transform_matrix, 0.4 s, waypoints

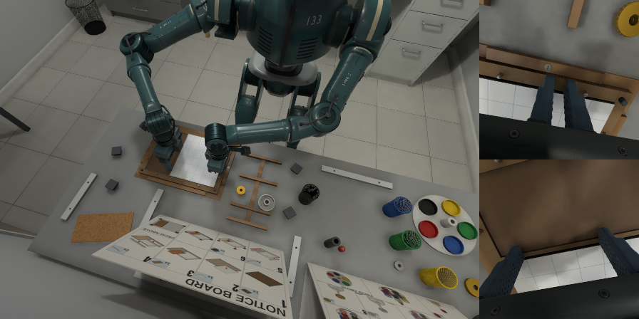R 458 -302 29, 0 -2 -100, -100 1 0, 91. L 460 -117 30, 0 3 -100, 100 0 0, 14. Base. Camera 776 26 775, -44 -11 -89, -26 96 1
right matrix: -0.008 -1.000 -0.004 0.458 -1.000 0.008 -0.020 -0.302 0.020 0.003 -1.000 0.029; gripper: 0.091
left matrix: 0.002 1.000 0.001 0.460 0.999 -0.002 0.035 -0.117 0.035 0.001 -0.999 0.030; gripper: 0.014
base: 0.000 0.000 0.000

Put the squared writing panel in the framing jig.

right matrix: -0.013 -1.000 0.001 0.459 -1.000 0.013 0.006 -0.305 -0.006 -0.001 -1.000 0.030; gripper: 0.090
left matrix: 0.006 1.000 -0.001 0.458 1.000 -0.006 0.006 -0.114 0.006 -0.001 -1.000 0.032
